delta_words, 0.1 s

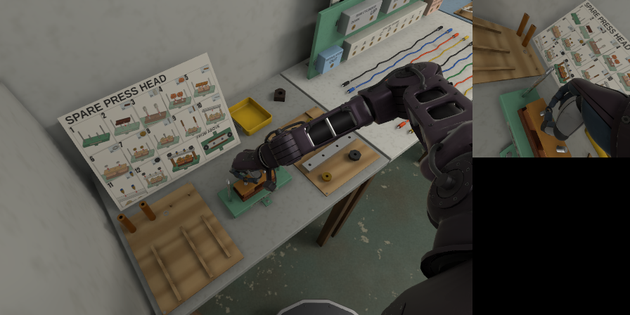R -13 669 402, 0 100 0, -91 -1 42, 5, tips 15 25 91, 15 48 92, 5 38 55, -8 34 49, -18 35 44. Base. Camera 741, -5 81 58, 100 6 0

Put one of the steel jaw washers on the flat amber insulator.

R down 5 close 5t501504498i501495498m500500500r500500500l501499501 B500500500
